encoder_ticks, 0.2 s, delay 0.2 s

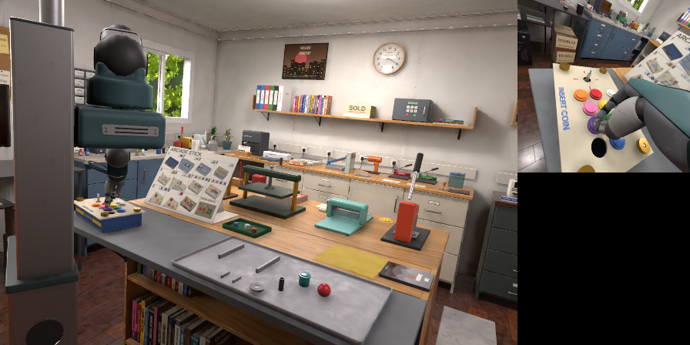R joints -77 68 117 -44 24, 134 459 85, -22 14 -97, 53 85 0, 0, tips 16 38 122, 17 55 123, 6 44 73. Torso joints 860. Base. Camera -138 -836 452, 58 80 -16, 82 -57 9
1167,2817,3383,1542,2325,0,16,38,122,17,55,123,6,44,73,860,0,0,2048

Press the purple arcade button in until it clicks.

1167,2851,3354,1538,2325,6,15,32,125,15,61,126,6,44,75,860,0,0,2048
